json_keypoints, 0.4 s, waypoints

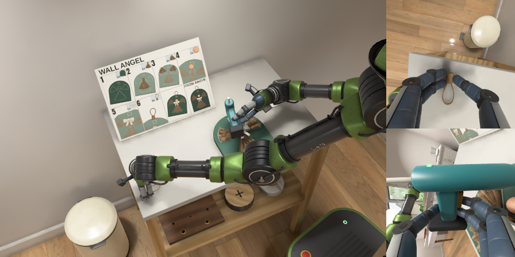R 541 250 129, 10 95 -30, 29 -32 -90, 30, tips 0 -26 144, 12 26 146, -12 16 147. L 562 657 20, 1 9 -100, 99 -13 0, 10, tips 0 12 144, 12 -15 146, -12 -15 146. Base. Camera -158 886 1234, 53 -34 -77, -59 -80 -5
{"right": {"points": [529.0, 135.9, 164.9, 533.6, 257.6, 151.2, 548.2, 241.9, 106.4], "thumb": [0.0, -25.9, 144.3], "index": [11.5, 25.9, 145.8], "middle": [-11.5, 15.9, 147.1]}, "left": {"points": [560.5, 646.2, 139.6, 576.5, 655.3, 20.1, 547.0, 659.1, 20.1], "thumb": [0.0, 12.1, 144.1], "index": [11.5, -14.6, 145.6], "middle": [-11.5, -14.6, 145.6]}, "base": [0.0, 0.0, 0.000]}

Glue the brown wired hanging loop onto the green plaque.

{"right": {"points": [527.5, 132.7, 174.3, 534.3, 252.3, 154.2, 546.2, 240.2, 120.9], "thumb": [0.0, -15.6, 142.7], "index": [11.5, 18.8, 143.9], "middle": [-11.5, 0.9, 142.2]}, "left": {"points": [561.1, 622.0, 180.6, 578.1, 636.9, 62.4, 559.7, 644.9, 62.4], "thumb": [0.0, 6.9, 142.0], "index": [11.5, -10.0, 144.0], "middle": [-11.5, -11.1, 144.7]}}
